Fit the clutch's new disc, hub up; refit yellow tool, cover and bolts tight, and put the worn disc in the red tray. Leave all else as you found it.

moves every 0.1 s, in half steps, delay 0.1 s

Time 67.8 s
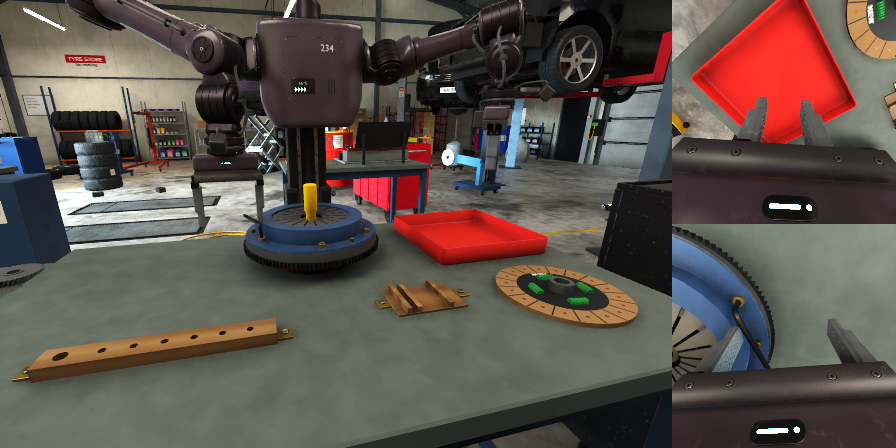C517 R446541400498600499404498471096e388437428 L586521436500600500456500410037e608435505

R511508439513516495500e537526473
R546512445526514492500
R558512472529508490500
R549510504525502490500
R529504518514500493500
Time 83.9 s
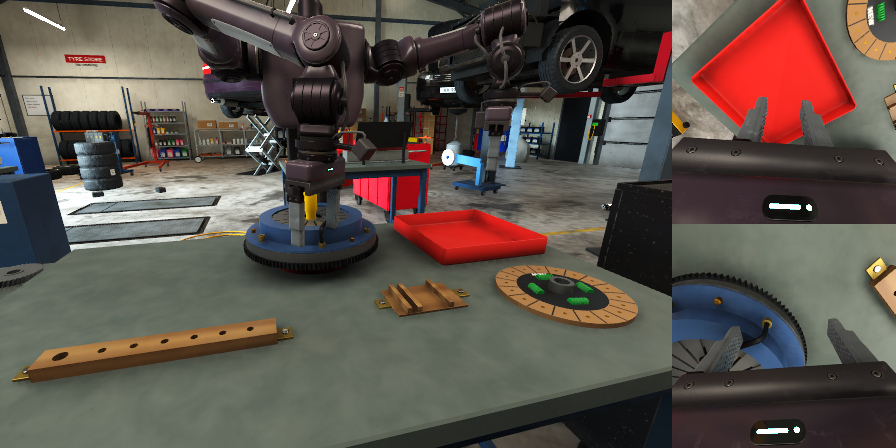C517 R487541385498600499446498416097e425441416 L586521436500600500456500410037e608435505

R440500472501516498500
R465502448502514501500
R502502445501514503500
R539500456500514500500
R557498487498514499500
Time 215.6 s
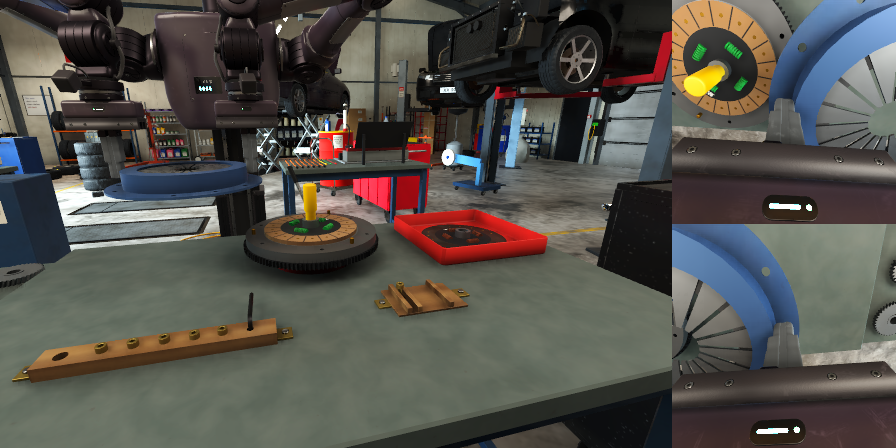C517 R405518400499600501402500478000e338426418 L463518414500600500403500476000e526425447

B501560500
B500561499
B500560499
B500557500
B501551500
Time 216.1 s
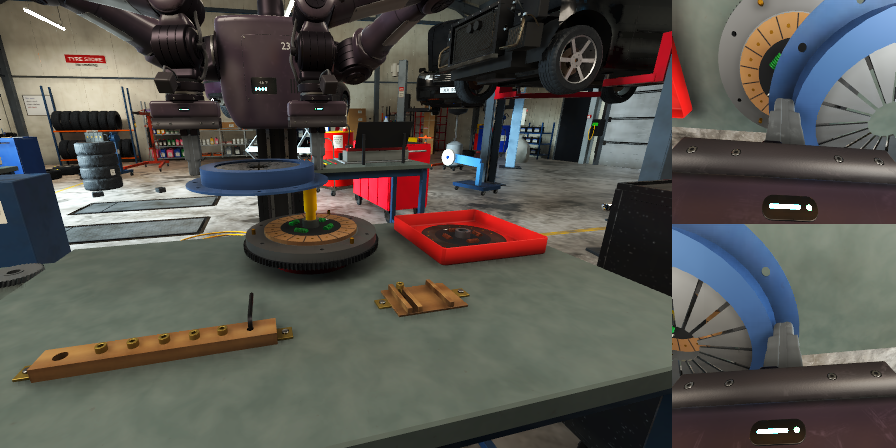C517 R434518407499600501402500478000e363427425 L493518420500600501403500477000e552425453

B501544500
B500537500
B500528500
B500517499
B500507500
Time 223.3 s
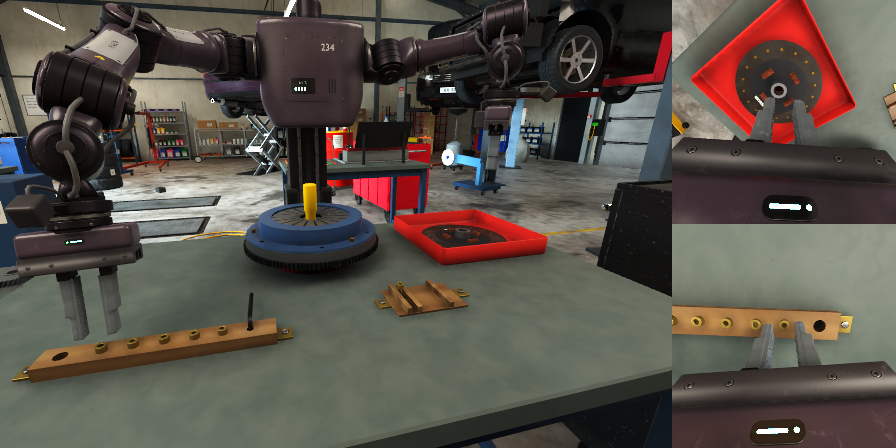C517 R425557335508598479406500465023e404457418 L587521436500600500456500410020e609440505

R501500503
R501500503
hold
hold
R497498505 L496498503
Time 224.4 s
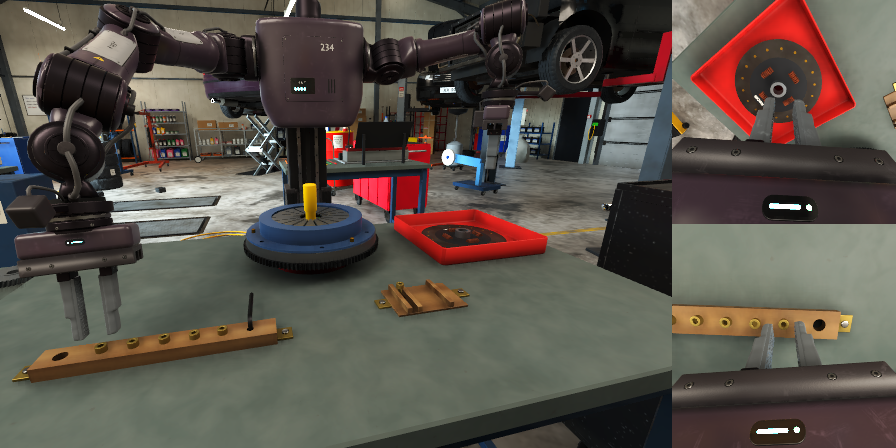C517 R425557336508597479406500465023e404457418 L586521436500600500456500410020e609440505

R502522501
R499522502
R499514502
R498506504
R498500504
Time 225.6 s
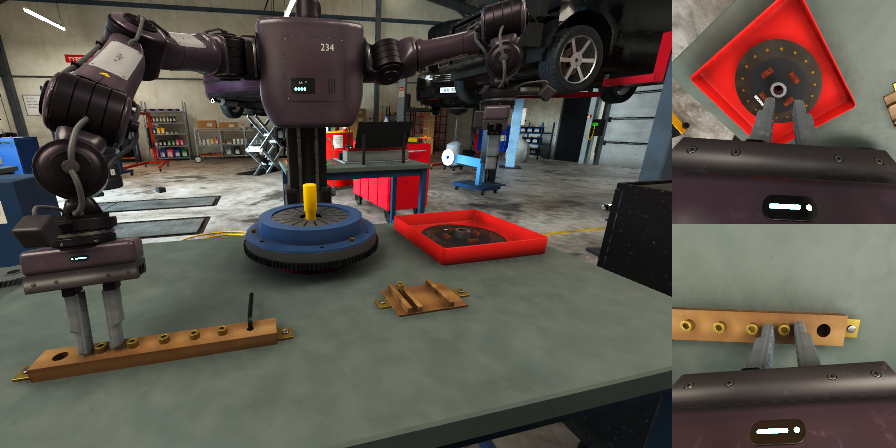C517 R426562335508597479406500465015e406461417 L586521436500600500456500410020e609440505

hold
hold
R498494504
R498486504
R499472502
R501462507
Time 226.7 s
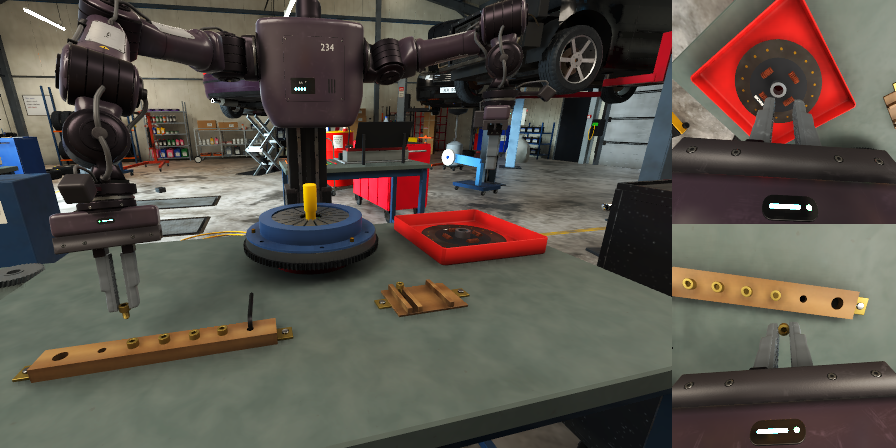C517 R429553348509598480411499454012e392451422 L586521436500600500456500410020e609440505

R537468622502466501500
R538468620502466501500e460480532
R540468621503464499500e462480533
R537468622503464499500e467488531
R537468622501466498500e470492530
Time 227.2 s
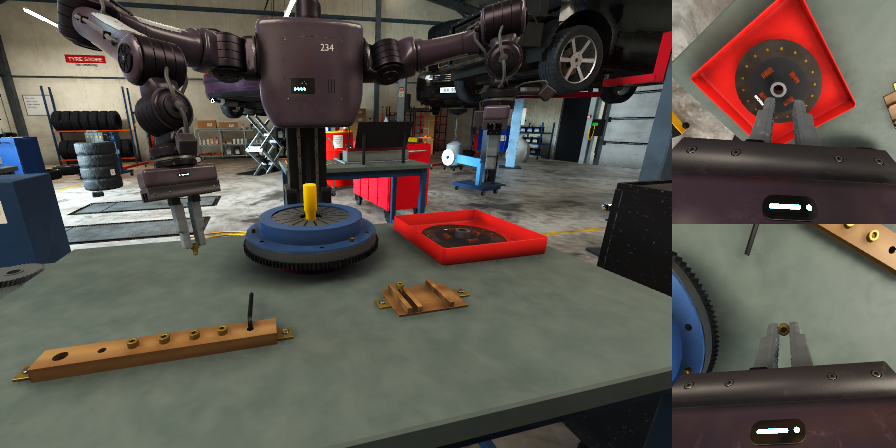C517 R440543381515598485431499427012e376445434 L586521436500600500456500410020e609440505

R537470622501466498500e477494525
R537472622501466498500e488494516
R537480622500464500500
R536490619500466500500
R528496591502474501500
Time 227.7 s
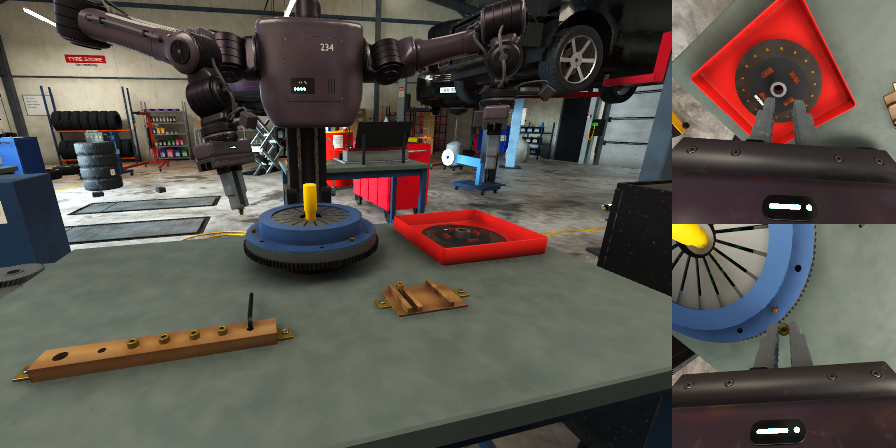C517 R451536414520597490459499409012e370443441 L586521436500600500456500410020e609439505

R517502557503484499500
R508518526
R499528506500498500500
R497520501
hold
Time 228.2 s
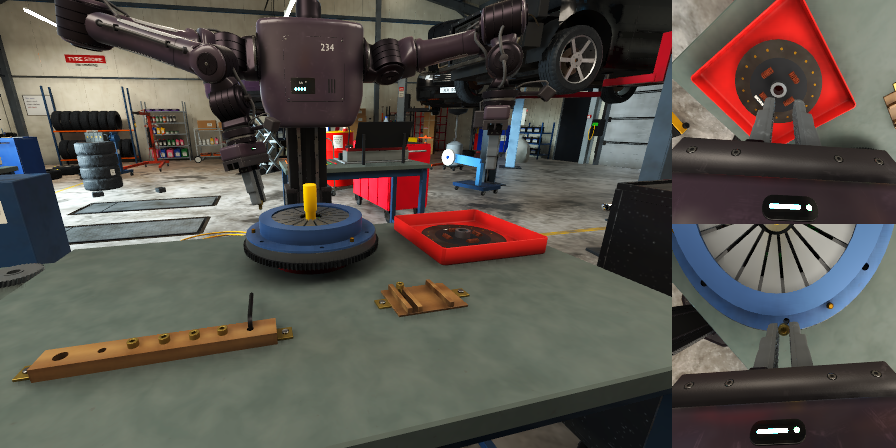C517 R455539428521598494472500404012e371445439 L586521436500600500456500410020e609439504

R498500504
hold
R499502502
R500512500
R497522501e502522496
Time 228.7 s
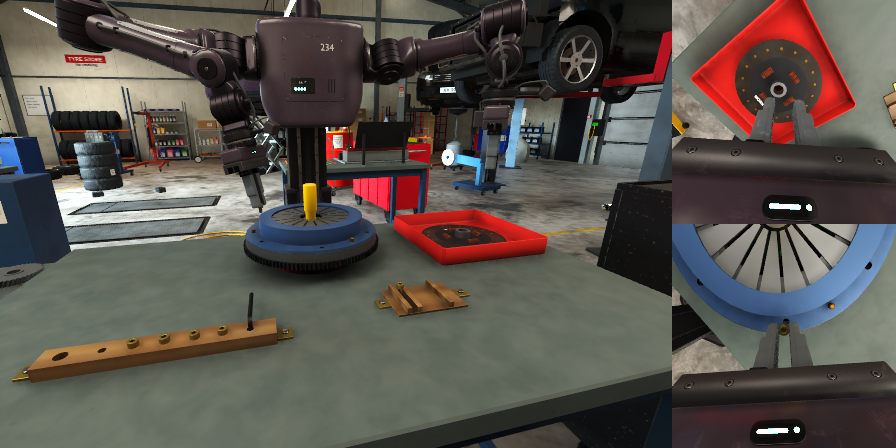C517 R455540428521598494472500404012e371445438 L586521436500600500456500410020e609439505

R497524501 Le498494495
R497522501
R499516502
R498514504
R499510502
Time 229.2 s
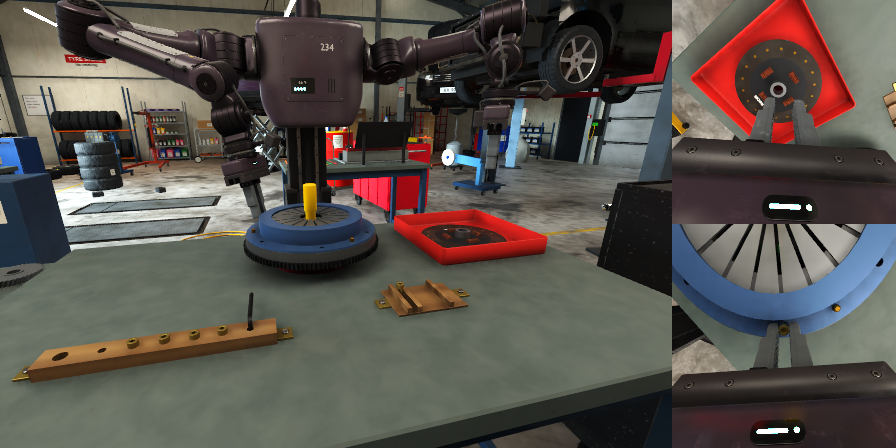C517 R455546428521598494472500404012e372449437 L586521436500600500456500410020e609439505

R499508502
R499504502
R498502504501500498500
hold
hold
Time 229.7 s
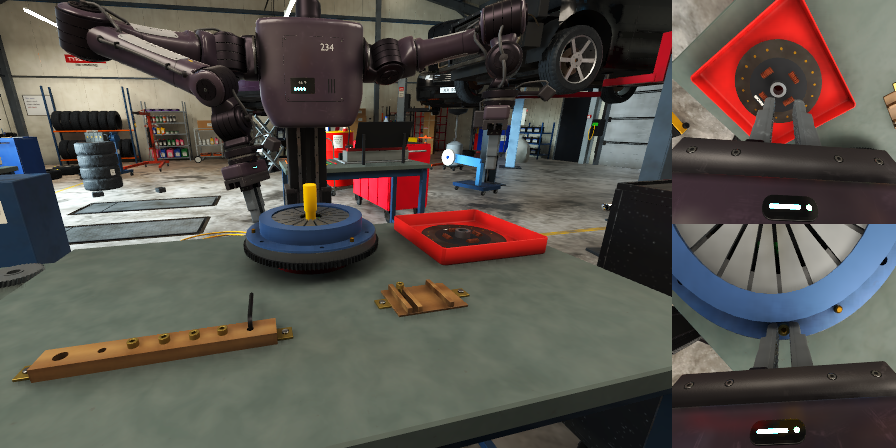C517 R455548428521597493472500404012e372450437 L586521436500600500456500410020e609439505

R500500504500500500512
hold
hold
hold
hold
R499500502
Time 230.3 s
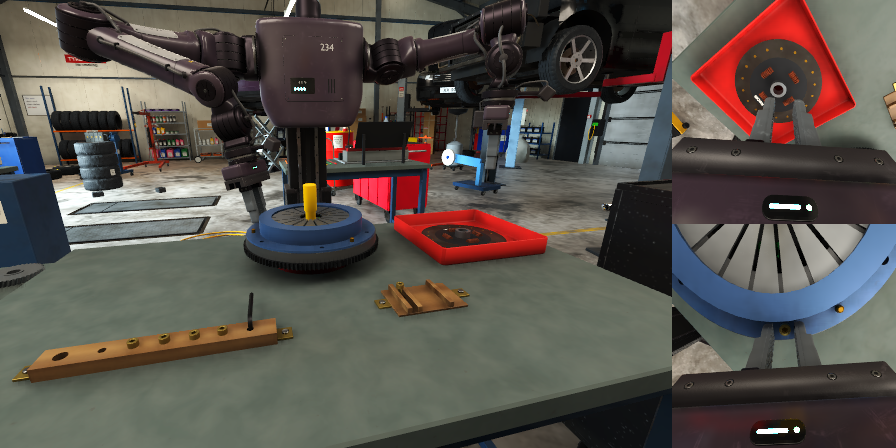C517 R455548428522597493472500404024e372450437 L586521436500600500456500410020e609439505

R498494499
R498482499
R499466502
R498454504
R494458488502506501500
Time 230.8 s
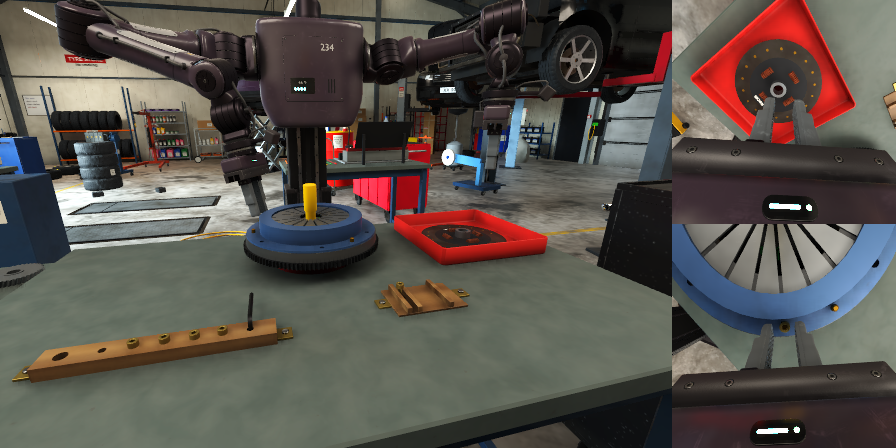C517 R455543428522597493472500404024e371448438 L586521436500600500456500410020e609439505

R489474462502518501500
R484484428500532500500
R477486396500546500500
R473494381502554501500e518490482
R472510378501556503500e530490470
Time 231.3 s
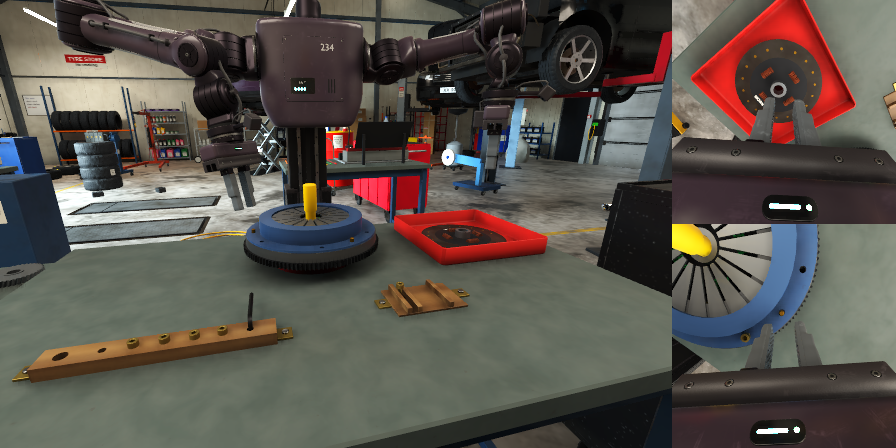C517 R450537406518598488441501419024e372445438 L586521436500600500456500410020e609439504

R471520380501556503500
R471524380503556504500
R471526380501556503500
R470528382499556502500
R470528382497556501500
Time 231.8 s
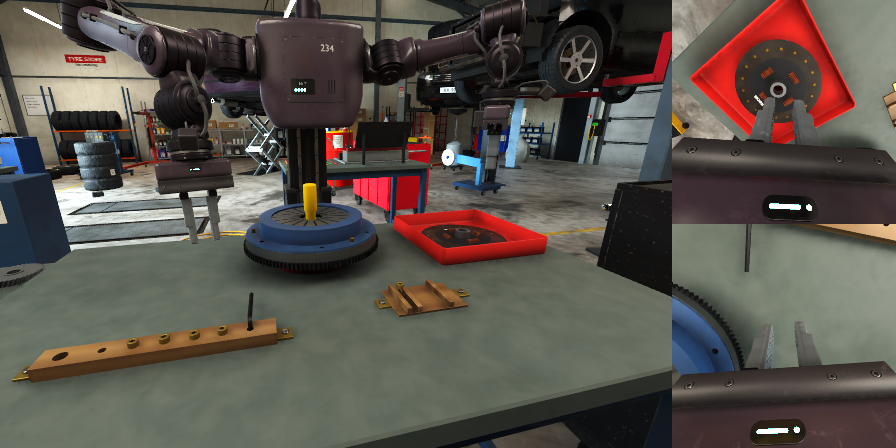C517 R443543375508598483410500457024e381446430 L586521436500600500456500410020e609439505

R471528380496556500500
R473526385496552500500e578524457
R476526398496548500500e589528463
R477526409495542502500e594534470
R485532439496528500500e578534480
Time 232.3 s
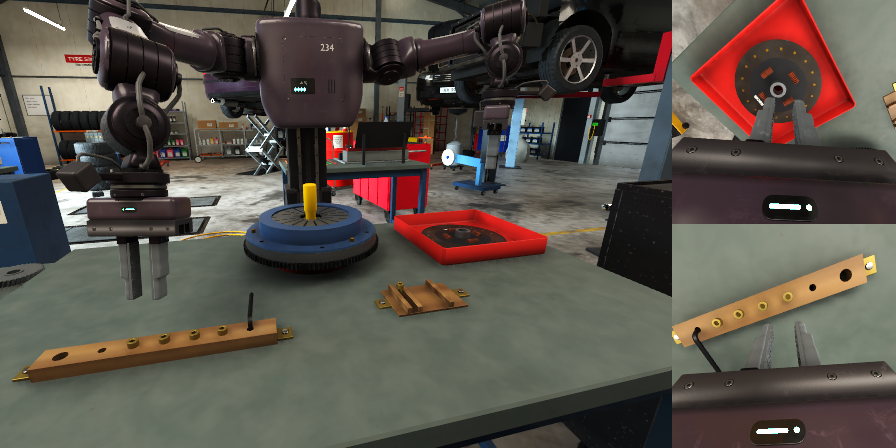C517 R435552340498598479400500510024e405455417 L586521436500600500456500410020e609439505

R492536470496514500500e551538491
R494526490497506501500e530528497
Re519510498
hold
hold
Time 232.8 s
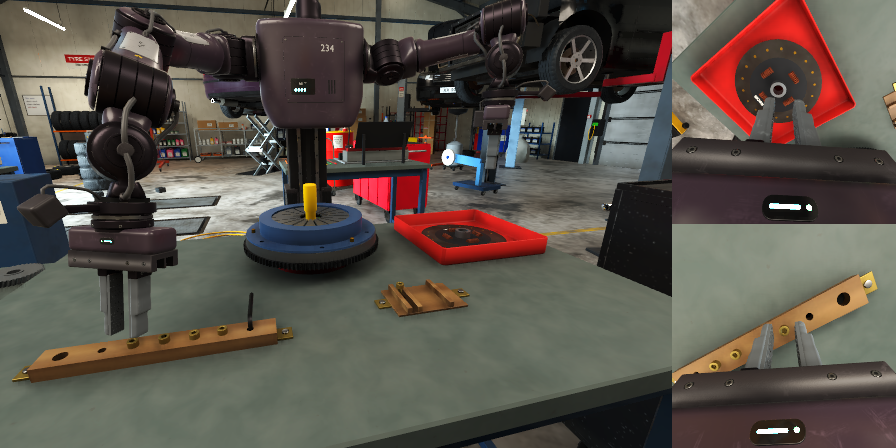C517 R434557336496597478401500517024e412459416 L586521436500600500456500410020e609439505

hold
hold
hold
R498500504
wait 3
R499510502
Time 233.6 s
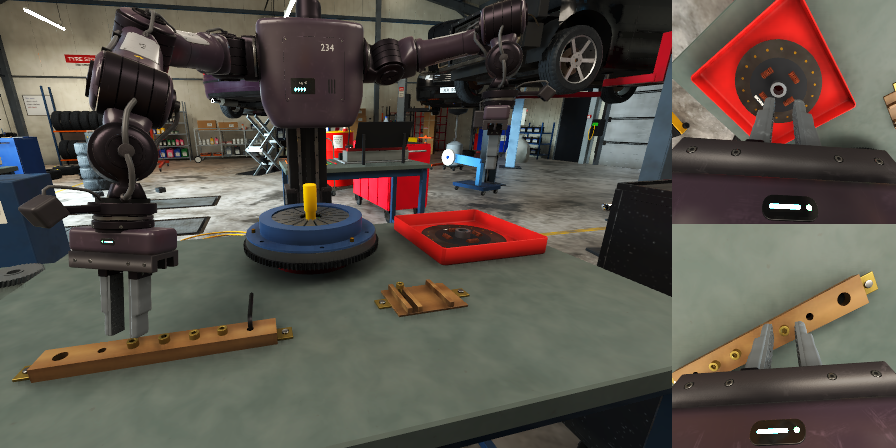C517 R434557336496597478401500516024e412459416 L586521436500600500456500410020e609439505

R499522502
R500522504
R498514504
R496508505
hold
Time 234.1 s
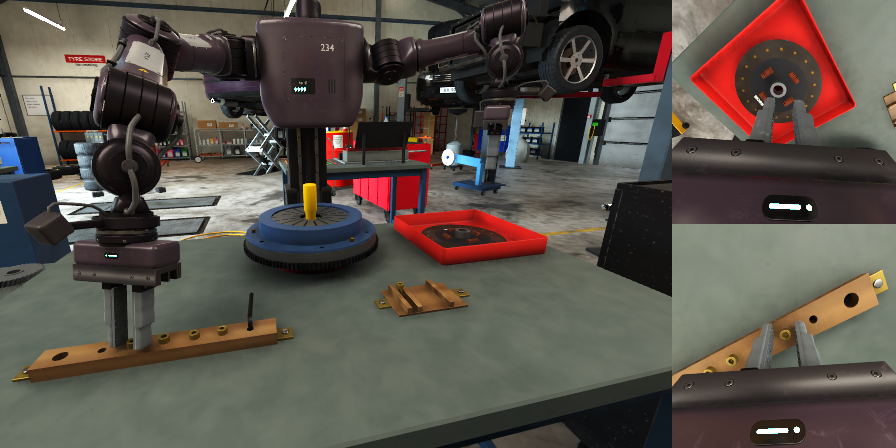C517 R434562336496598478401500516024e414462416 L586521436500600500456500410020e609439505

R498500504
R498500504500500500477
hold
hold
hold
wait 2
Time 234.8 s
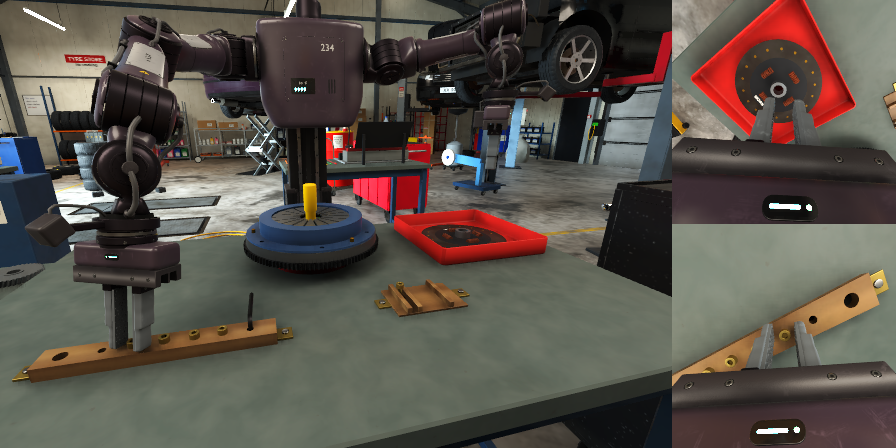C517 R434562336496597478401500516016e414462416 L586521436500600500456500410020e609439505

hold
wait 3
R498496504
R498488504
R499472502
R500462509500502500500
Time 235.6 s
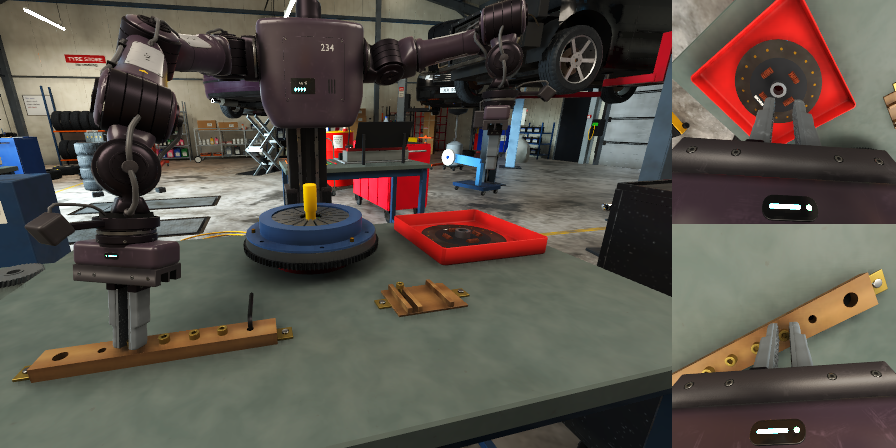C517 R434560336496597478401500516012e413460416 L586521436500600500456500410020e609439505

R511464532500510500500
R524472560501518498500
R537470589501524498500
R545464606503530499500
R549460612502534501500
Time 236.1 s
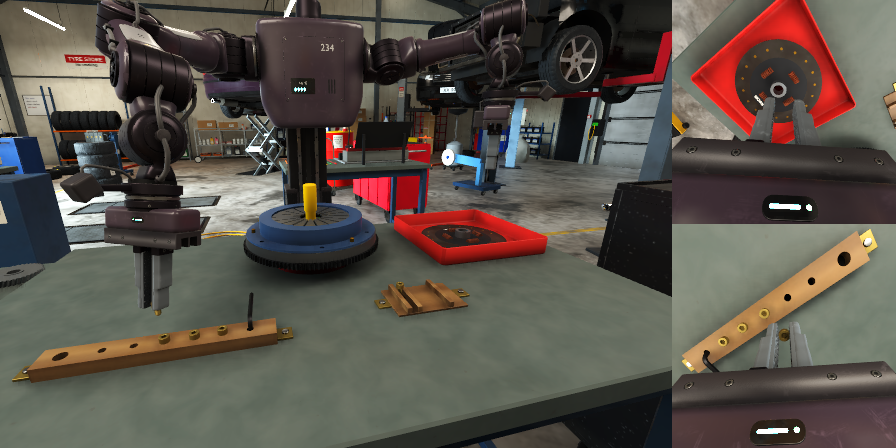C517 R441551351494597479405501531012e400454419 L586521436500600500456500410020e609439505

R550462613502534501500
R550464613502534501500e505478498 Le499500493
R550464613502534501500e523454493
R550462613502534501500e537438491
R548464609502532501500e553430492
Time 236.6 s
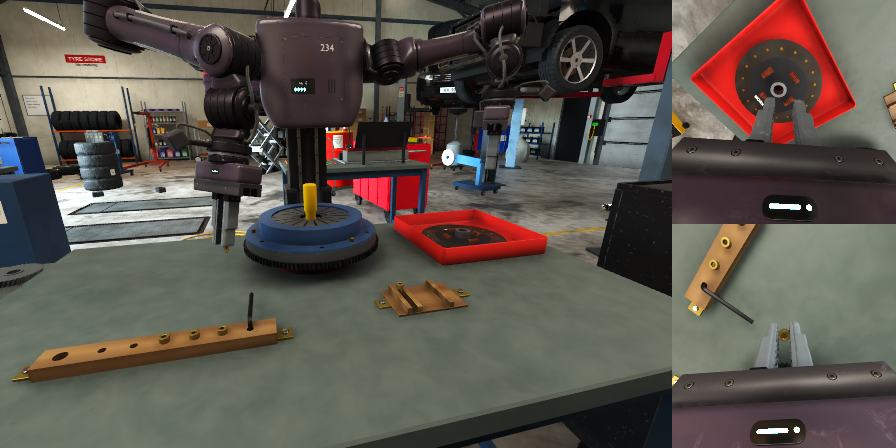C517 R454542378488597481418501557012e399448419 L586521436500600500456500410020e609439505

R534474583502526501500e546442496
R519488553502516501500e537464498
R508510526502508501500e524490496
R498526508e514512493
R497522501e509510495
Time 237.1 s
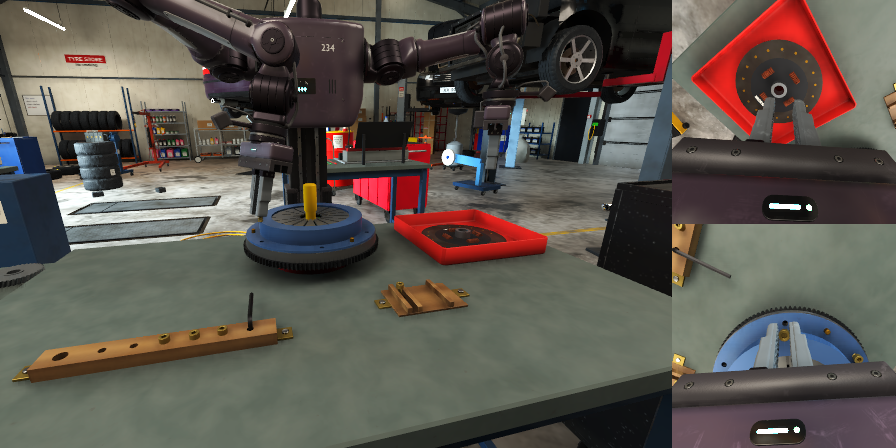C517 R462537397483597484431500572012e409436418 L586521436500600500456500410020e609439505

Re505502498
hold
hold
hold
hold
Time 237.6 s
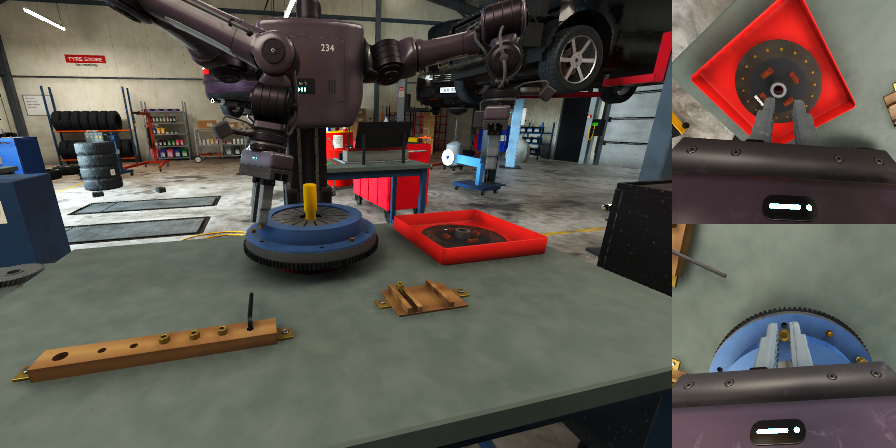C517 R462540397483597485431500573012e410437418 L586521436500600500456500410020e609439505

hold
R496498500
hold
hold
hold
R499512502
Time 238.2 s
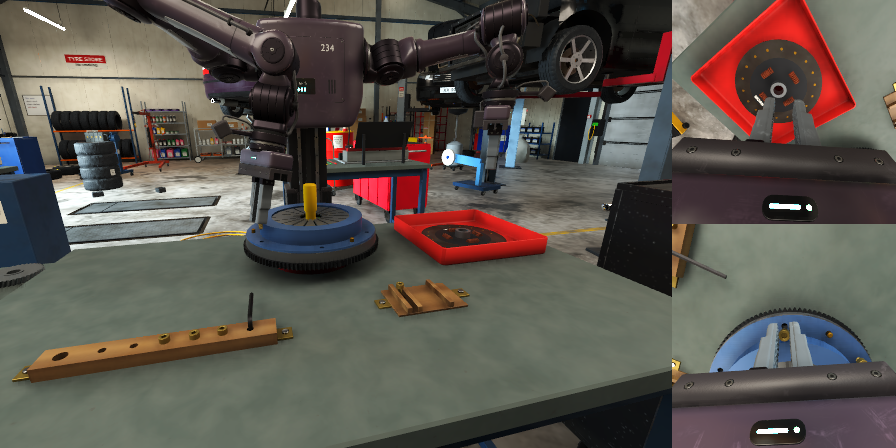C517 R462540397483597485431500573012e409437418 L586521436500600500456500410020e609439505

R497524501
R497526501
R499522502
R499518502
R497512501498500499500
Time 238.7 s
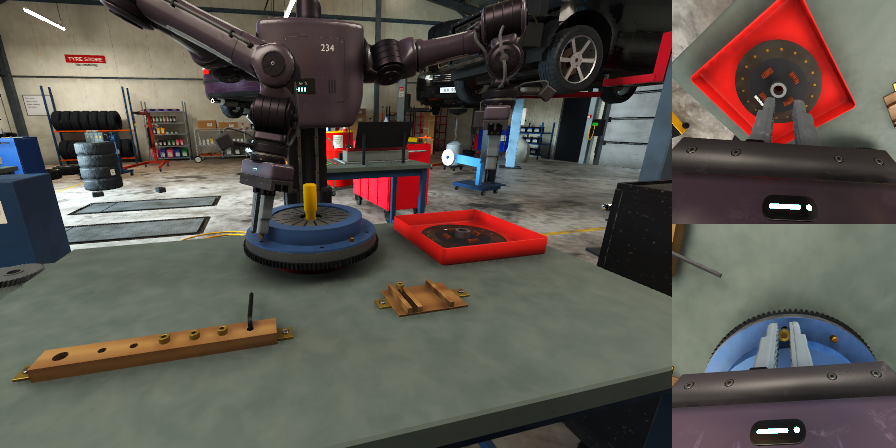C517 R462546397483597485431499572012e411440417 L586521436500600500456500410020e609439505

R496510503
R496510503
hold
hold
R497502501500500500512
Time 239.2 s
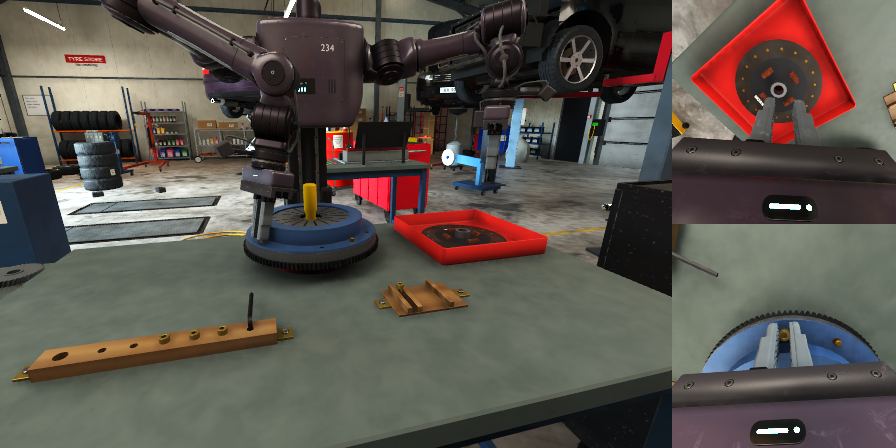C517 R462548397483597484431500572012e411441417 L586521436500600500456500410020e609439505

hold
hold
hold
hold
hold
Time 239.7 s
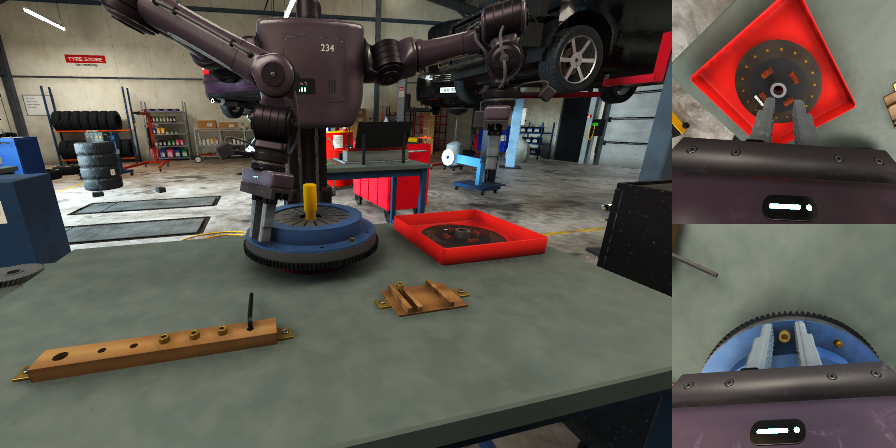C517 R462548397483597484431500573024e411442417 L586521436500600500456500410020e609439505

R498492504
R499480502
R497468501
R496456503
R493462488501494498500
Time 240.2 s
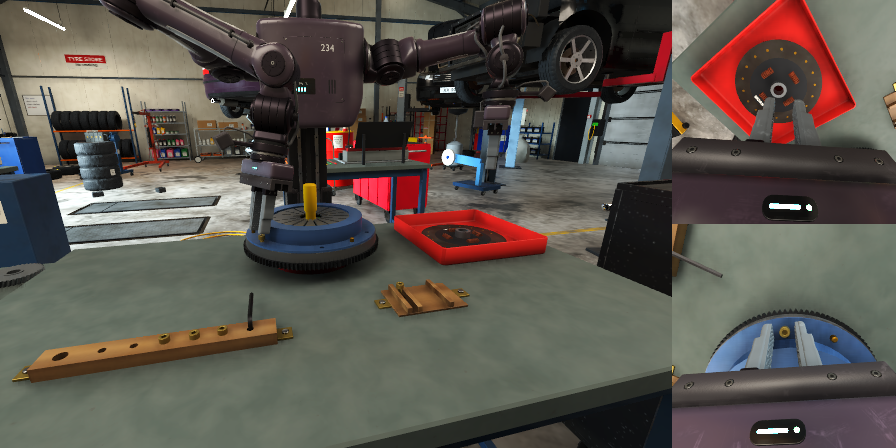C517 R462543397483597484431500573024e410440417 L586521436500600500456500410020e609439505

R485488466501484498500
R477510438503472499500
R470520410503458499500
R464524394501452498500
R461524391499450497500e485530499
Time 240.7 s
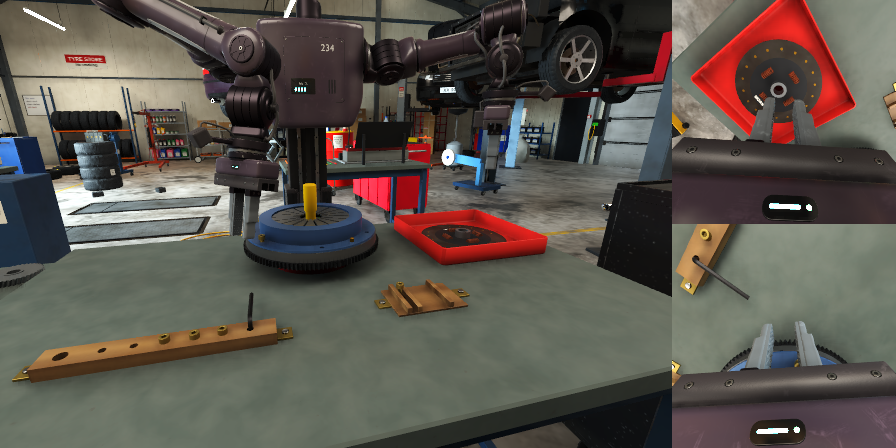C517 R456543380489598483415500552024e405438419 L586521436500600500456500410020e609439505

R461522392498448499500e491542496
R461522392498448499500
R462524393498450499500
R465526392496450500500e537536487
R473530414496458500500e540546486
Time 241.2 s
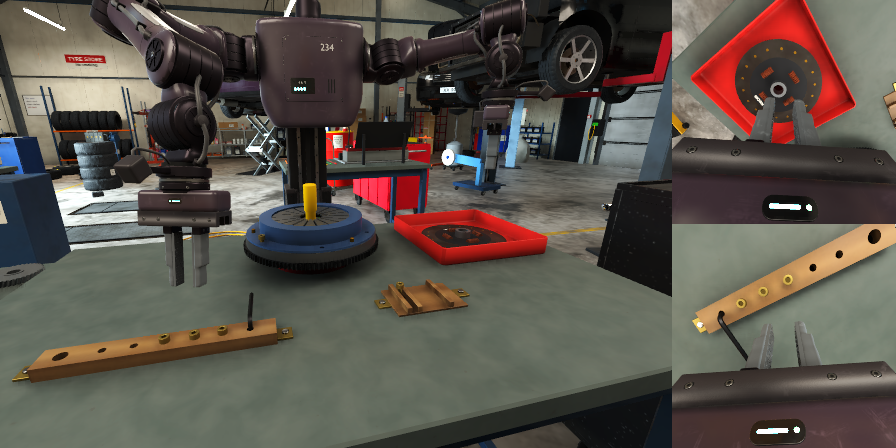C517 R445551346500598479400500502024e407448417 L586521436500600500456500410020e609440505

R483538452496476500500e532546489
R493532483496490498500e517536497
R498514499
hold
hold
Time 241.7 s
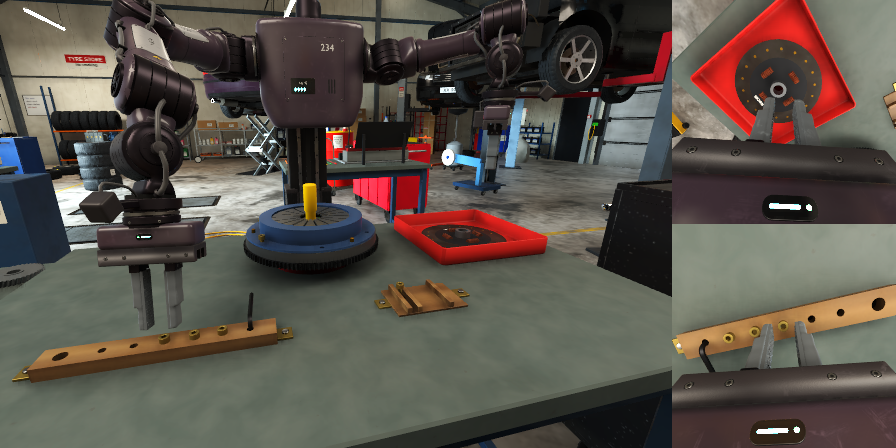C517 R443557339503597477400501490024e411455416 L586521436500600500456500410020e609439505

hold
R499500502
R499502502
R498512504
R498522504
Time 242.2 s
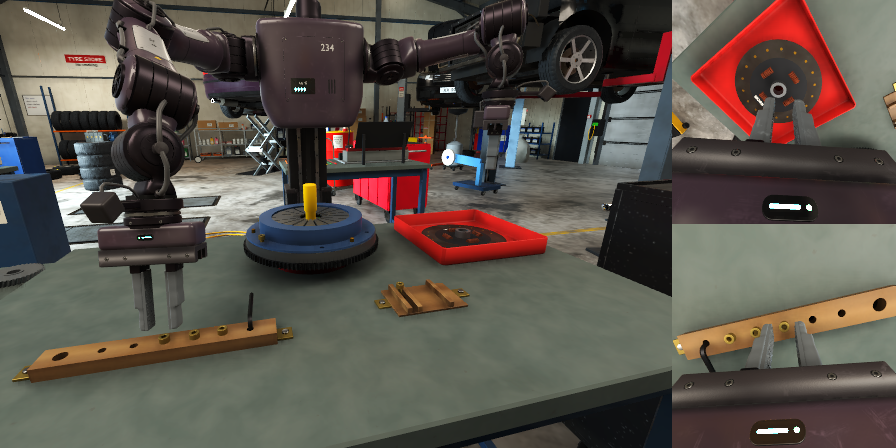C517 R443558339503597477400501490024e411456416 L586521436500600500456500410020e609439505

R498524504
R499516502
R499508502
hold
hold
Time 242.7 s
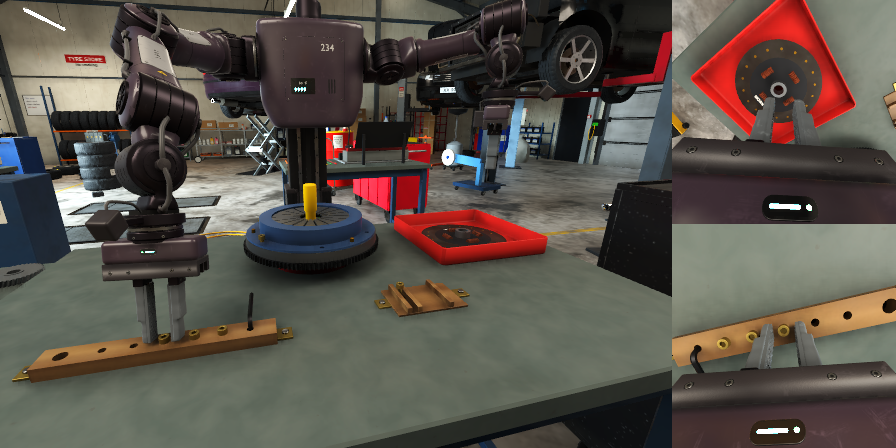C517 R443562339503597477400500490024e413458416 L586521436500600500456500410020e609439505

R498502504500500500476
hold
hold
hold
hold
R501502503
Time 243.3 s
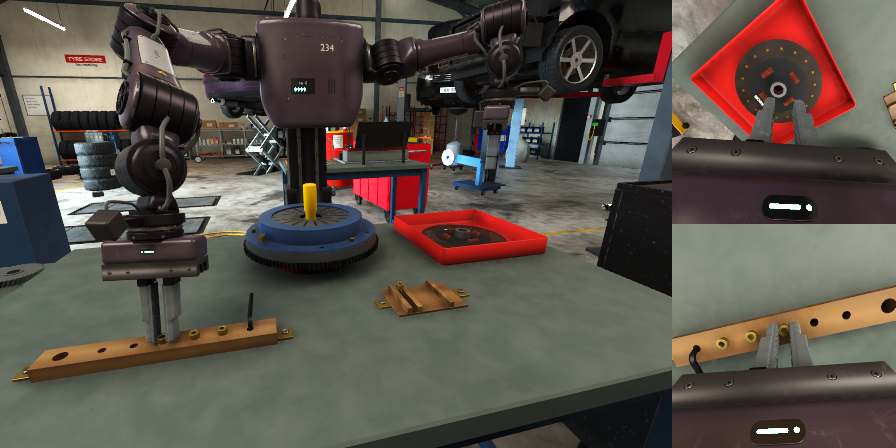C517 R443562339502597477400500490012e413458416 L586521436500600500456500410020e609439505

hold
hold
hold
R498496504
R498488504
R499474502500500500500
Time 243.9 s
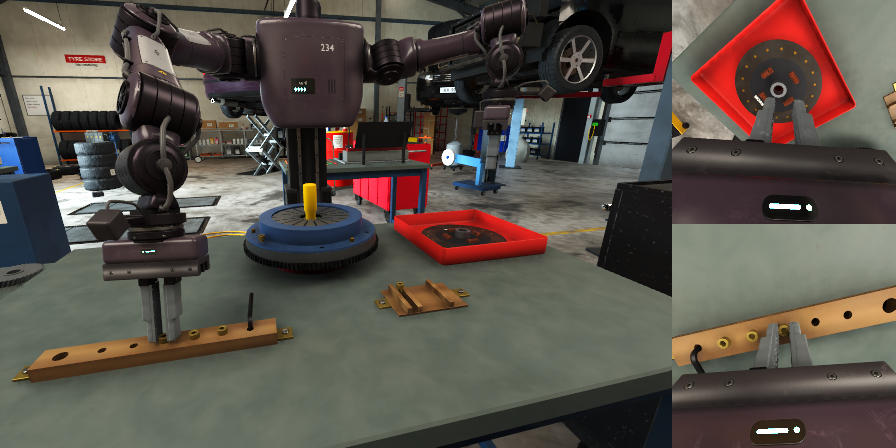C517 R443561339502597477400500490012e412458416 L586521436500600500456500410020e609439505

R500464509
R508462535500498500500
R517464566
R526460594502498501500
R532454613502496501500
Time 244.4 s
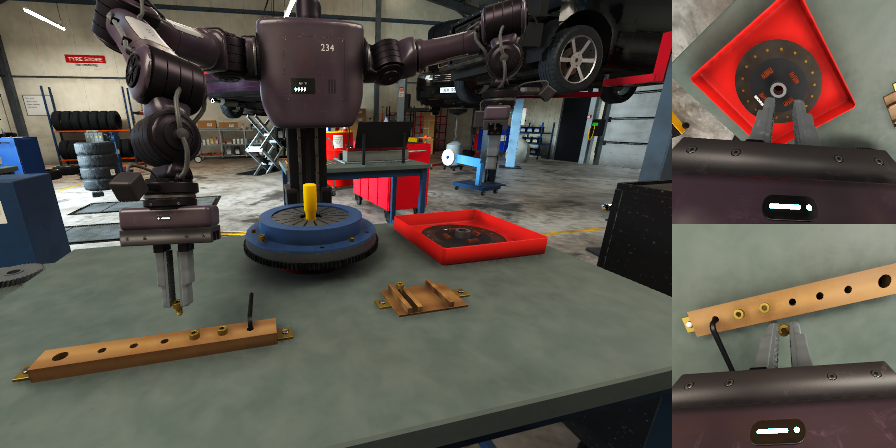C517 R446552349503597477401500489012e405451417 L586521436500600500456500410020e609439505

R536452619500494500500e457466520
R537454622e467470518
R537454622503496499500e474472517
R537456622503496499500
R536468624502496501500
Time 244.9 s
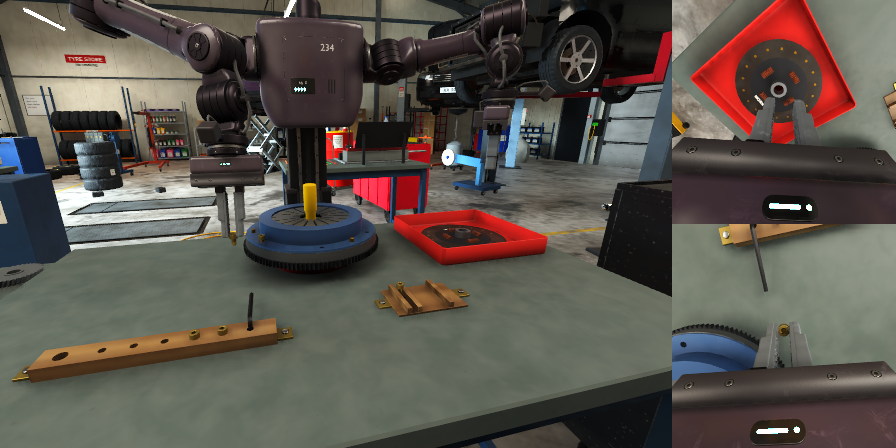C517 R458538385504597477401500484012e391441424 L586521436500600500456500410020e609440505

R536482628502496501500
R540492630502494501500
R540498630e546496478
R538500629500496500500e566492474
R538500629500494500500e584490472
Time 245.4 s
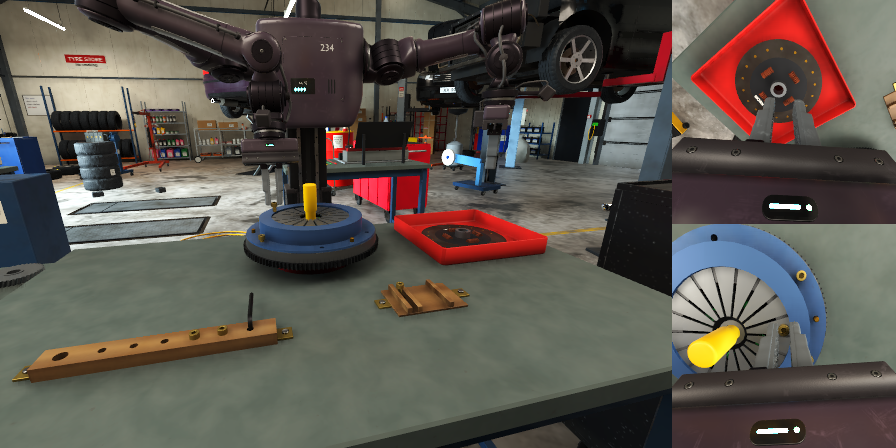C517 R467535417504597477402500481012e396439422 L586521436500600500456500410020e609439505

R540500630503496499500e611476476
R539500623503496499500e635464487
R527500593e615466500
R514502560e575484505
R502516528500500500500
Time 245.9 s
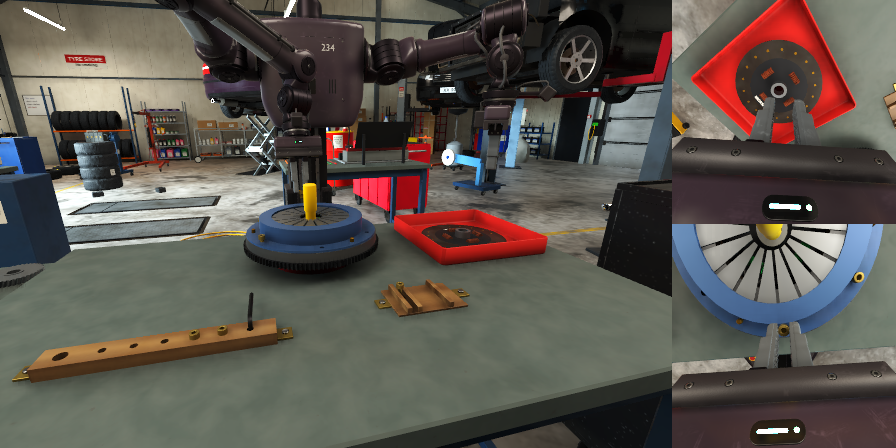C517 R477536447505597478403500477012e427432417 L587521436500600500456500410020e609439505

R497530507
R498522499
hold
hold
R498498504
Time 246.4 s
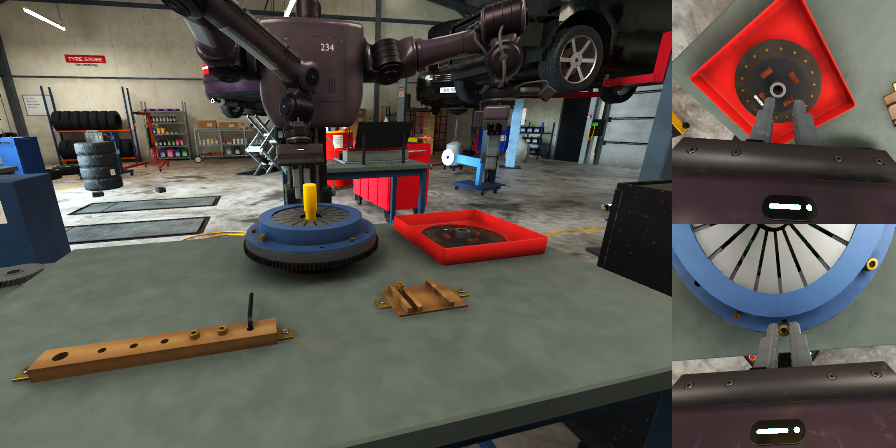C517 R478540449505597478403500477012e434435417 L586521436500600500456500410020e609439504

hold
hold
R496512498
R496522498
R497524501
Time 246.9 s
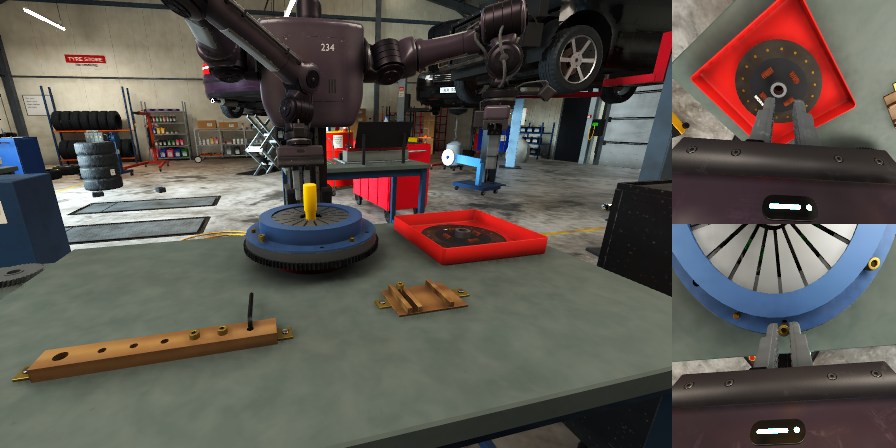C517 R477542449505597478403500477012e434436417 L586521436500600500456500410020e609439504

R499520502
R499516502
R498514504
R496512503
R497508501
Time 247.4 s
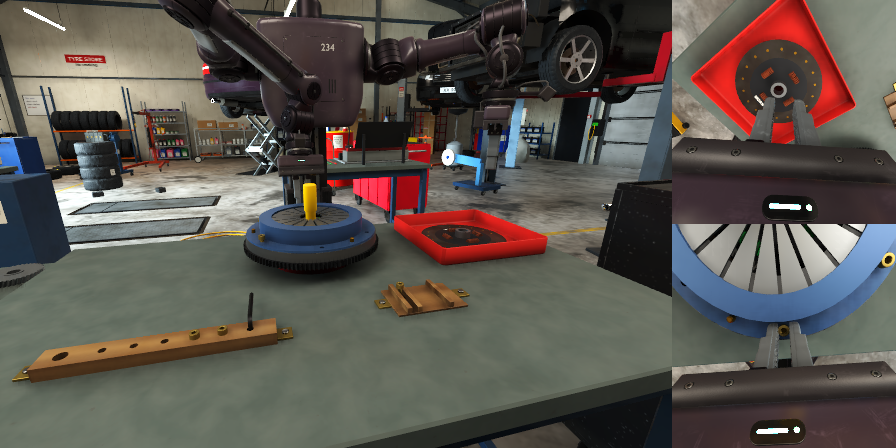C517 R478547449505597478403500477012e435440416 L586521436500600500456500410020e609439505

R499504502
hold
hold
R497502501500500500511
hold
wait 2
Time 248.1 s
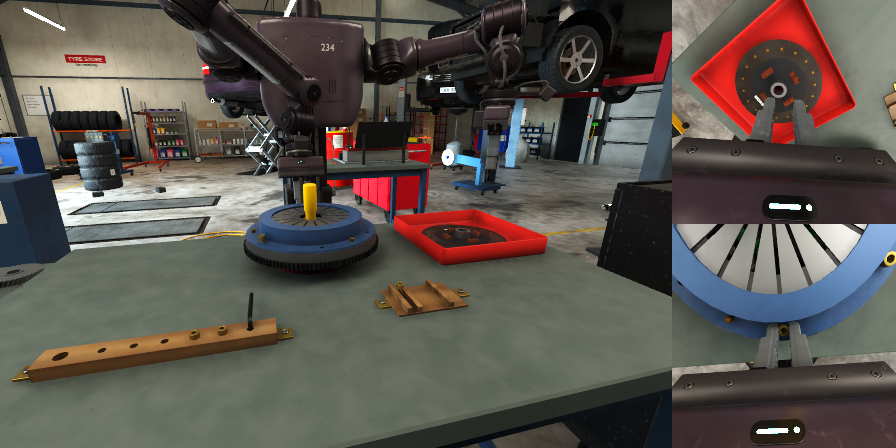C517 R477548449505597478403500476012e435441416 L586521436500600500456500410020e609439504

hold
hold
R499492502
R498482504
R496468503
